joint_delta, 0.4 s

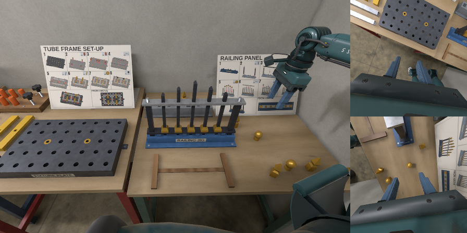R joints 116 79 -118 80 -80 87 -72, 425 -538 218, 2 8 -100, 94 -33 -1, 54. L joints 138 71 -117 130 -81 82 47, 386 268 332, 34 -6 -94, -17 -99 0, 43. Torso joints 413. Base. Head -21 42. Camera 107 -30 568, 69 -26 -67, -35 -94 0

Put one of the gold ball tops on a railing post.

R373478468496485351510500 B500500500
